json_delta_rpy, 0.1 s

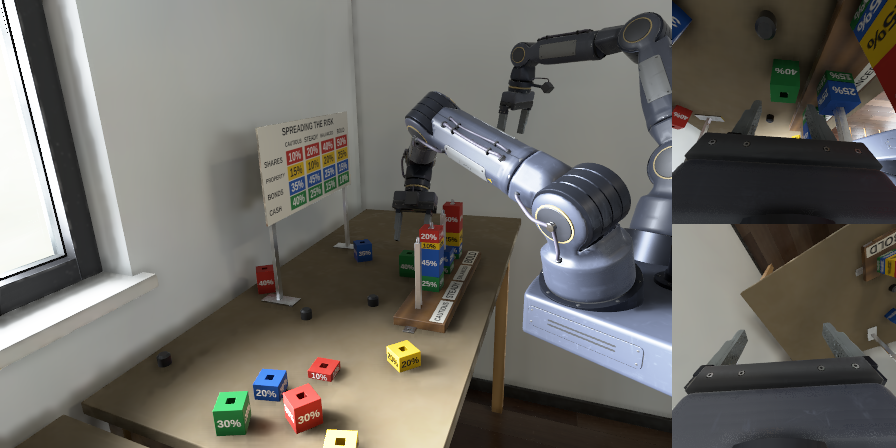R 578 -330 324, 17 2 -98, -11 99 0, 110. L 541 123 100, -27 43 -86, -85 -53 0, 63. Base. Camera -318 910 493, 80 -52 -29, -56 -83 -6

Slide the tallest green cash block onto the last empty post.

{"left": {"position": {"x": 0.0, "y": 0.2, "z": -11.8}}}
